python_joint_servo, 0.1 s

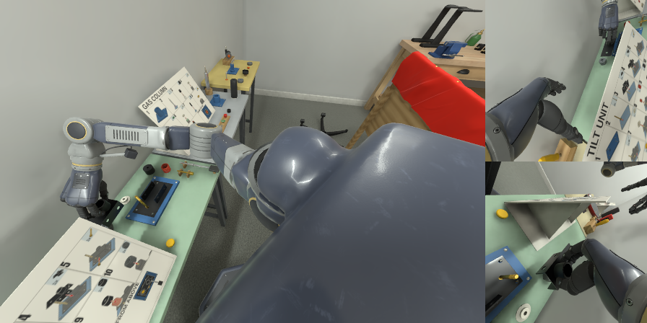R joints 16 74 -67 54 102 -86 -98, 558 -7 150, 22 18 -96, -60 80 1, 27, tips 15 22 124, 24 65 125, 6 63 125, -10 43 56, -22 42 51. L joints 83 79 -44 110 92 -99 3, 387 346 324, 0 0 -100, -94 35 0, 96, tips 15 12 123, 21 -106 124, 4 -106 125, -13 -107 122, -28 -104 102. Torso joints 568. Base. Head -57 50. Camera 75 -63 625, 34 -54 -77, -84 -54 0
right.servo_j([0.271, 1.298, -1.166, 0.937, 1.788, -1.497, -1.711])
right.gripper.move(0.027)
right.move_thumb(0.015, 0.022, 0.124)
right.move_index(0.024, 0.065, 0.125)
right.move_middle(0.006, 0.063, 0.125)
right.move_ring(-0.010, 0.043, 0.056)
right.move_little(-0.022, 0.042, 0.051)
left.servo_j([1.452, 1.376, -0.775, 1.921, 1.611, -1.735, 0.048])
left.gripper.move(0.096)
left.move_thumb(0.015, 0.012, 0.123)
left.move_index(0.021, -0.106, 0.124)
left.move_middle(0.004, -0.106, 0.125)
left.move_ring(-0.013, -0.107, 0.122)
left.move_little(-0.028, -0.104, 0.102)
torso.move(0.568)
base.move(0.000, 0.000, 0.000)
head.move(-1.003, 0.876)

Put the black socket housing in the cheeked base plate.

right.servo_j([0.341, 1.330, -1.128, 0.913, 1.807, -1.585, -1.755])
right.gripper.move(0.013)
right.move_thumb(0.017, 0.045, 0.117)
right.move_index(0.022, 0.052, 0.121)
right.move_middle(0.005, 0.052, 0.121)
left.servo_j([1.452, 1.377, -0.774, 1.921, 1.612, -1.736, 0.048])
base.move(0.000, 0.000, -0.001)
head.move(-1.002, 0.876)
